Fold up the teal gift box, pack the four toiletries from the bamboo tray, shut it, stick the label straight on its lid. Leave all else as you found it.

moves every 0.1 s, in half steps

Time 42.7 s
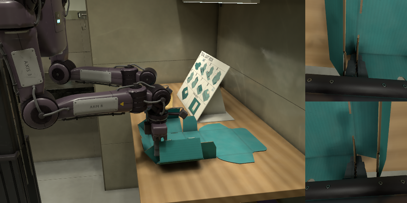C520 R500628466494600500513501401002e420567429 L493628523495600499513500401003e404568536

hold
hold
hold
R498502498498500500527 L496502503500500500527
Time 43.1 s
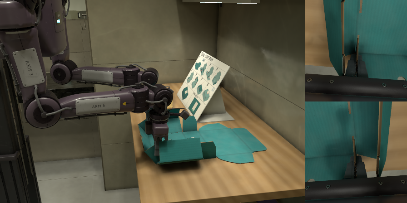C520 R500628466493600500513501401002e421567430 L492628523494600500513500401003e406568536

L498502502
hold
hold
hold
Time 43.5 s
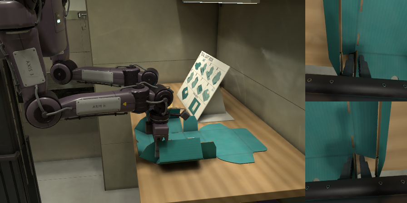C520 R500629466492600499513500401022e422567430 L492628523494600499513500401018e406568536

hold
R498498498
hold
R498494500502500498505 L498494498500500498506
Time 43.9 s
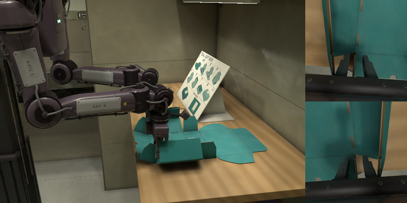C520 R500628466493600499513500401034e422567429 L492628523494600499513500401035e406568536

R494464501502500487500 L491464496500500488500
R488430502504498477505 L484430493502500477507
R481430506504488479500 L488428492504510477500
R481452508503476483504 L499446492505522483507
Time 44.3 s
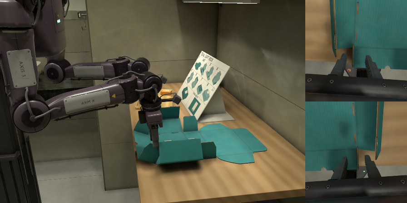C520 R498616467507600502520501402043e416568423 L490616522508600501508500400049e398567540

R486472511504470487500 L513462495506530489500
R488480514504466491505 L526472497507532493507
R487484517505466493500 L532478498507534493500
R483486517505466493505 L534480498507536493507
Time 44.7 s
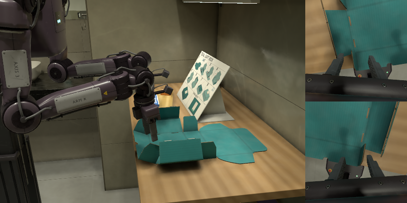C520 R495612470512599508544502410053e410567422 L497610521515599503483506402063e401567543

R481490520502466491500 L532484498506536491500
R483494519502464491505 L534488496506536491507
R487496519505464493500 L534494496507534495500
R489500518505466493505 L534498496507534497507
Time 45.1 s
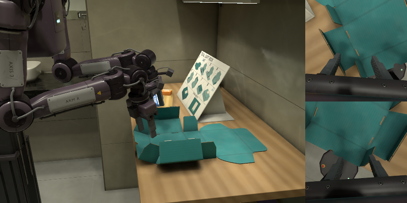C520 R492611474515598514566501425063e405567424 L504608521521598503458512410077e406567543

R491502518503466493500 L534500498508534499500
R489502516503464493505 L534500498508534499507
R489504516503464493500 L536500495508534499500
R489504516503464493505 L536502495508534499507
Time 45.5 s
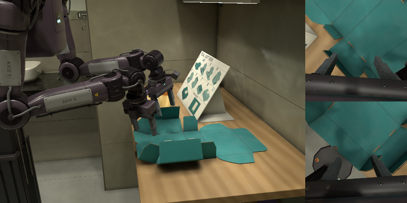C520 R490612478515597520584498446073e401566427 L513608520522597504436518426091e413567542

R489506516503464493500 L536502495508534499500
R491508518503464493504 L538502495508534500507
R492510520503464493500 L538504495508534500500
R492510520505464493505 L538506495508534499507
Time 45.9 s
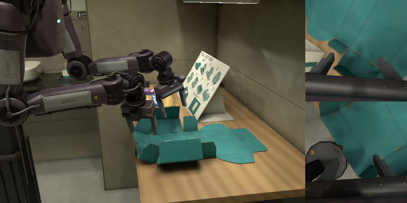C520 R489614482514595527596494471082e399566431 L521610519523597504418521446105e422565541

R490512522505464493500 L536506497508534499500
R488512525503464493500 L534506498508534499505
R489514528503464493500 L532508498508534499500
R492516532503466493500 L531510500508534499500
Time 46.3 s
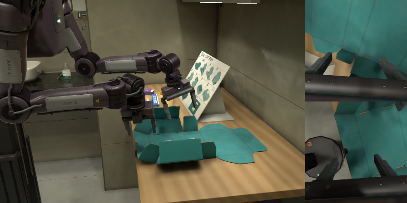C520 R487617488510594533599490498082e400565435 L529612519525597503408525471110e430562543

R491520540503470493500 L529514503506530501500
R489526549503474495500 L529522503506524501500
R488538565502484500500 L524544500502514502500
R486550576501494504500 L519566503501506504500
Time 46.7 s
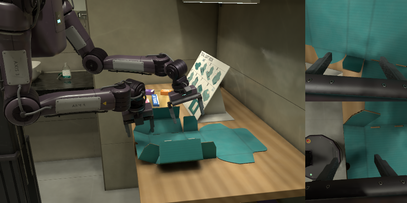C520 R485625501506593535598488514082e406567434 L536620519523597503404524486110e437559545

R487552563499500504500 L508574523
R490544547499502504500 L499568541
R494534532 L494552534498498500500
R496526521501500504500 L494536513
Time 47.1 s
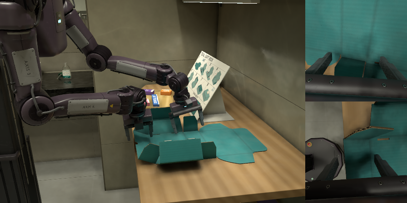C520 R483634511503594534599491514082e414567434 L536634526522598502404522486110e441557547

R498518513 L496522501
R499510506500500502500 L496518499
R502506502500500502500 L496518499
hold
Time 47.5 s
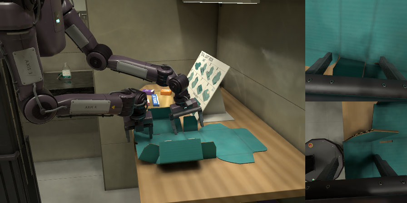C520 R483636512501594535599493514082e416567436 L536635526521598502403521486110e442556547

hold
L496516499
R500498500500500500494
R510498500500502500500
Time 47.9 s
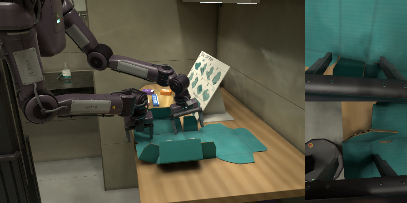C520 R484636512501594535599494514082e417567436 L536635526520598502403520486110e443555546

R523496502500502500486
R520484500
R510468500500500500489
R512462500e509500502
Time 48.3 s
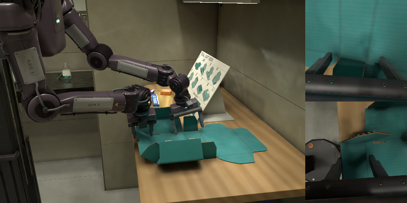C520 R487632513501594535599494513058e418566438 L536635526520598502403521486109e443555546

R516464501e518500501
R510474500e518498497
Re519498492
R502494500500500500488
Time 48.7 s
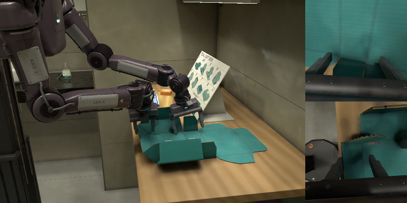C520 R488628513501594534599494514053e421566437 L536635526520598502403520486109e443555546

R510486500e516500501
R521478502500502500487
R525474501
R527480501502500500481e526494509
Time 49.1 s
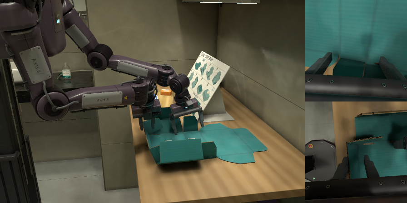C520 R492624513501594534599494513028e424566439 L536635526520598502403520486110e443555546

R524494498500500502500e538492505
R521512494499500506500e542492504
R507534493500500508500
R492552491500500508500
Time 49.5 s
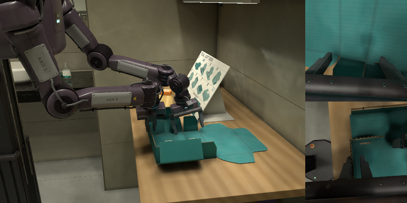C520 R494628513497594534599499513017e431565440 L536635526520598502403520486109e443555546

R489556494
R495546497498500502500
R500532498
R500522498500502500500
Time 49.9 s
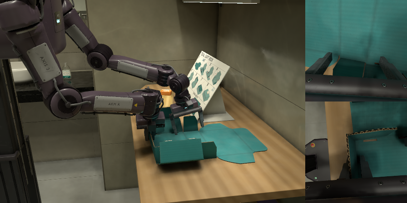C520 R493637512495594534599500513016e434564438 L536635526520598502403521486109e443555546

R500512498
R498512498500500500484
hold
hold
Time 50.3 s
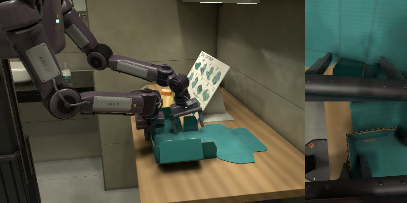C520 R493637512496594534599499513016e433565437 L536635526521598502403521486109e443555546

hold
hold
hold
hold
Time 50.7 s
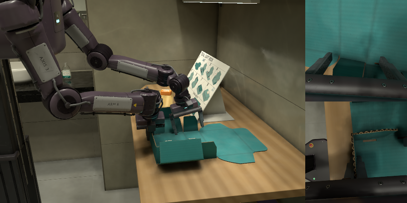C520 R494637512496594534599499513003e433565437 L536635526521598502403521486109e443555546

hold
hold
hold
L497498507500500500492
L501482514499502504500
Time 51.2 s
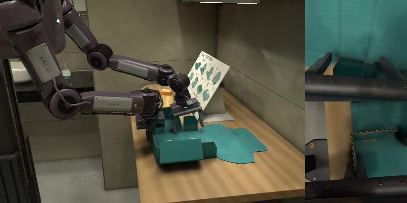C520 R493637512496594534599499513003e433565437 L536634526519598502403519486110e443555546

L502484520
L499492516500500500500
L494502513500500502495
L498502509500500502500
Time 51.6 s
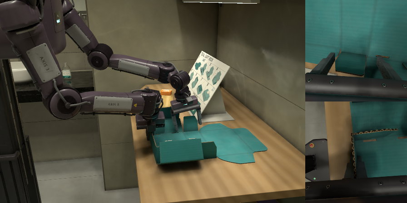C520 R493637512496594534599499513003e433565437 L536633530518598502402518487096e443555547

L497500505500500502500
L492498501500500502500
L487500498
L485498497499500504500
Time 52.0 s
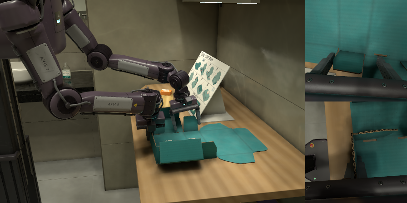C520 R493637512496594534599499513003e433565437 L535632530517599502402517487097e442556548

L481486497498500509500
L475474497499500514500
L473470495499500516500
L469472496499500516500
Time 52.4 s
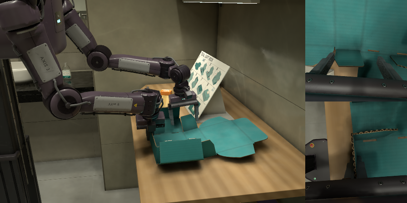C520 R493637512496594534599500513003e433565437 L531626530508600500401508486098e442556545

L462476495499500516500
L458480496499500514500
L457488496
L457494496500500508500
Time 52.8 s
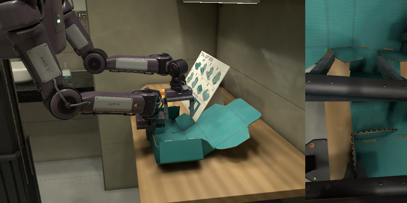C520 R493637512496594534599500513003e433565437 L525621529503600499401503486098e439558541

L454498494
L456502494501502506494
L457506496
L456510494499500506486
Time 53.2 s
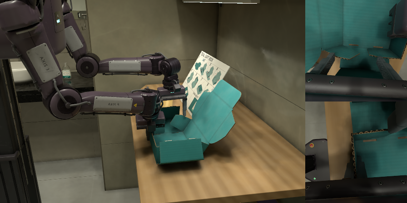C520 R493637512496594534599499513003e433565437 L517619528503600500401503486097e432562538

L454516494
L456520494499500506477
L469518496
L486510499501500504490
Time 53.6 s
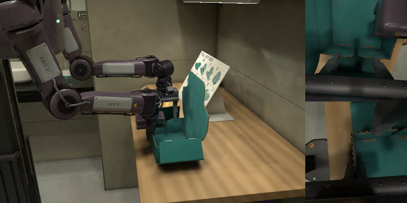C520 R493637512496594534599499513003e433565437 L510621527501600500401501486068e425564537

L489508498
hold
L497506496
hold
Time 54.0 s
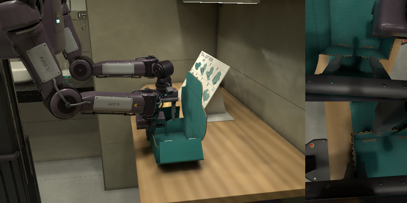C520 R493637512496594534599500513003e434564438 L510621527501600500401501486065e425564536

hold
hold
R498514498500500502519
hold
L496506499
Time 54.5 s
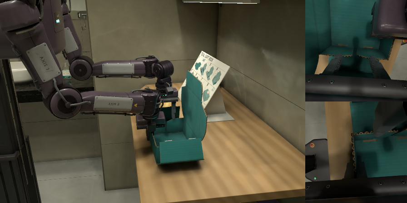C520 R493637512495594534599500514003e434564438 L510621526501600500401501486064e425564536

hold
R500512498500502500500
hold
R505506495
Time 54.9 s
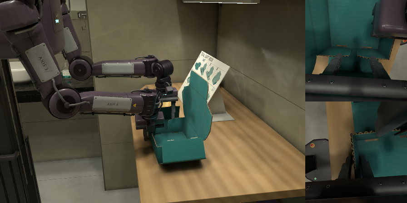C520 R493637512495594534599500513020e433564438 L510621526501600500401501486064e425564536

R504492491498500498500
R505474483497498494507
R504450477499498494500 L496512499
R506436464496504491511
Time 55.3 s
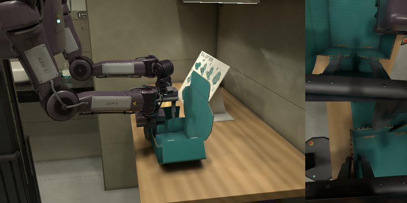C520 R494631509498594533599497514022e431565436 L510621526501600500401501486064e425564536

R510426453491514483500
R514428446490522479516
R516436444492524479500
R516452446498526480507
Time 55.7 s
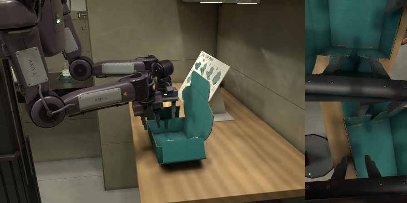C520 R497616498515595526599484501040e424567427 L510621526501600500401501486064e425564536

R517466452507528480500
R515474459510528480508
R515478463512528479500
R514482465513528481508
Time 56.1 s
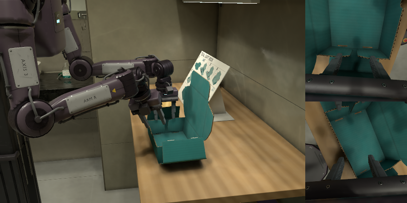C520 R501609488535590527593470478055e422565408 L510621526501600500401501486064e425564536

R514484467513528481500
R517486470512528479507
R519488470514528479500
R517488470515528481508
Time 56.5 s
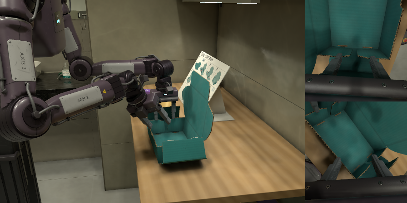C520 R504606481554580526581461456070e427558391 L510621526501600500401501486064e425564536

R517490470513530481500
R519490472513530483507
R521492472514530489500
R523492471518530497507
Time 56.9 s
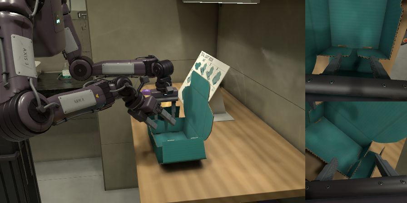C520 R509604475567571520564458435085e430555386 L510621526501600500401501486064e425564536

R525494473521528502500
R527494472521528504508
R528494474521530504500
R528494474521530504507
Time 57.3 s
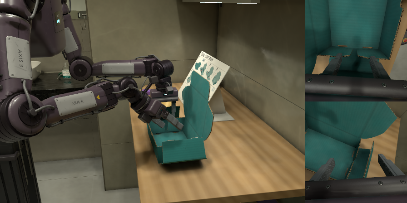C520 R515603468569570516548472417100e426556387 L510621526501600500401501486064e425564536

R528496476521530504500
R527496479521530506503
R525496481521528506500
R522498486521524506500
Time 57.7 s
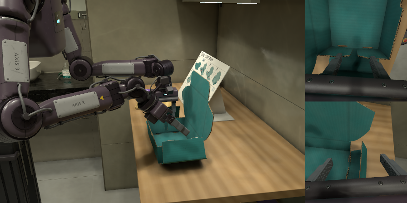C520 R521602463570571512529489405110e422559391 L510621526501600500401501486064e425564536

R517502491524518510500
R515508491529512513500
R514514489531506515500
R512522490532502516500
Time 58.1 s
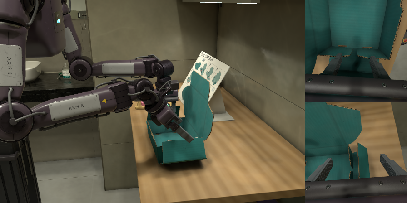C520 R525604461565574521519511402110e414563400 L510621526501600500401501486064e425564536

R509532492532502516500
R507536495532502516500
R504536497532500516500
R502538502528498517500
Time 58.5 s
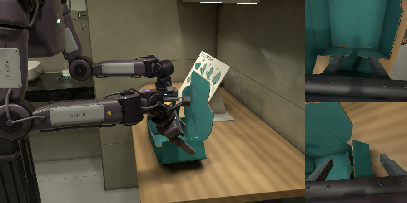C520 R527611459555574538514537408110e413566410 L510621526501600500401501486064e425564536

R499544504517494517500
R497552507512492518500
R498560509510492519500
R498548509509494515500
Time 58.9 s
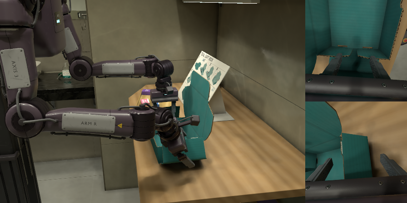C520 R526623461543576549512549414110e421567413 L510621526501600500401501486064e425564536

hold
R498502500
R498500500
hold
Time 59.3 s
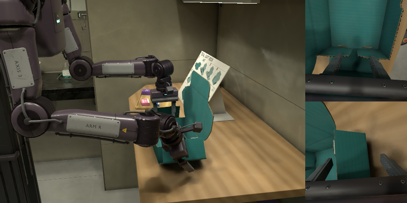C520 R526626461540576551512551415110e423566414 L510621526501600500401501486064e425564536

R500498508
R496498523
R496490531
R495478525
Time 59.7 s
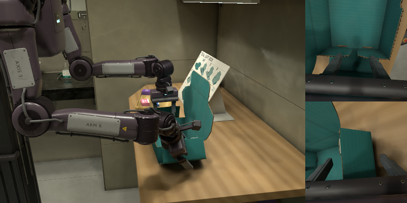C520 R526625465540576551512551415110e422567415 L510621526501600500401501486064e425564536

R496468523
R495466529
R494466536500500500480
R493470540
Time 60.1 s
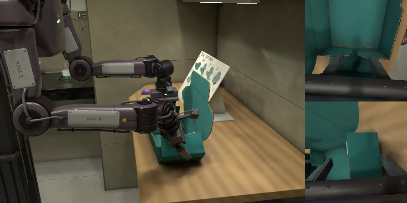C520 R525618471540576551512551415110e421567418 L510621526501600500401501486064e425564536

R495478538500498500463
R496490531
hold
R500504502
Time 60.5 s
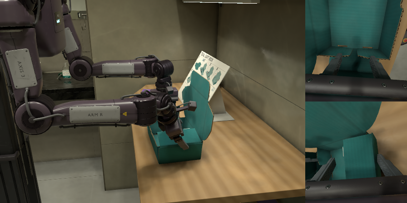C520 R524615477540576551512550414089e421567420 L510621526501600500401501486064e425564536

R501506494
hold
hold
hold
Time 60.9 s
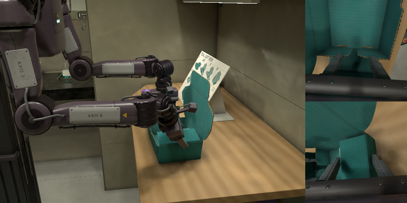C520 R524616476540576551512551415073e421567419 L510621526501600500401501486064e425564536

R500508502485502495491
R500514500470504489488
R498516500465504486500
R498518500465502486500
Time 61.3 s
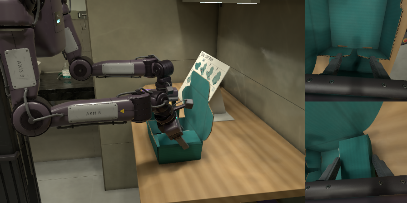C520 R525619476546581536513534407073e421567415 L510621526501600500401501486064e425564536

R498522500465502486500
R498522500467502488500
R498516498478502492500
R498506498491500498500
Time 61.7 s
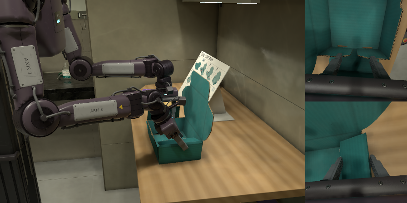C520 R524622475553583517514512402061e427565408 L510621526501600500401501486064e425564536

hold
hold
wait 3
R498502502
hold
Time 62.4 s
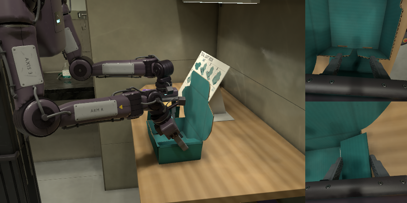C520 R524623475553583517514511402061e427565408 L510621526501600500401501486064e425564536

hold
hold
R500514498489500496477
R501530494480500492463
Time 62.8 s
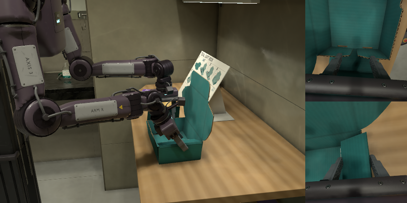C520 R524624475554583515515508401061e428564408 L510621526501600500401501486064e425564536

R502534487484502493500
R503530483
R503522481493500497500
R501512484489500498500
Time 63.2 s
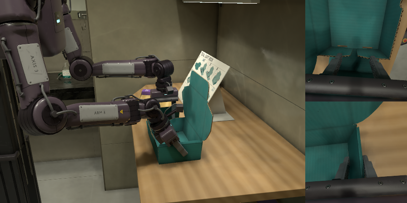C520 R525630472557582508514499401025e431564406 L510621526501600500401501486064e425564536

R500506490491500498500
hold
hold
hold
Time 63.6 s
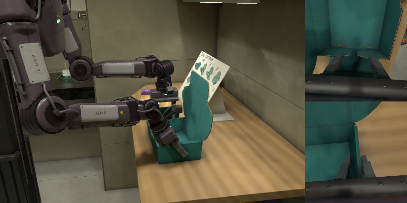C520 R525631471558581505515496401025e432563406 L510621526501600500401501486064e425564536

R500500492499500496475
R500500488500500492500
R500498488500500492500
R500498490500500492500
